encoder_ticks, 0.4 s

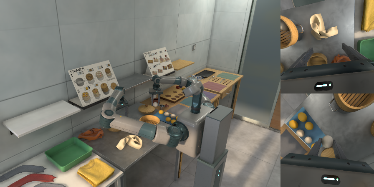R joints 103 46 -91 100 100 -97 98, 608 -270 172, 1 0 -100, 68 73 0, 48. L joints 107 40 -91 100 -75 97 -118, 595 209 206, 0 0 -100, 0 100 0, 128. Torso joints 596. Base. Camera -549 1257 1126, 61 -68 -40, -74 -67 1
3224,2567,1018,3186,3188,944,3162,48,3271,2498,1011,3191,1195,3155,703,128,596,0,0,2048

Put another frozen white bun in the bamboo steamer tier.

3241,2484,1026,3257,3226,960,3317,48,3270,2498,1011,3191,1194,3154,703,128,596,0,0,2048
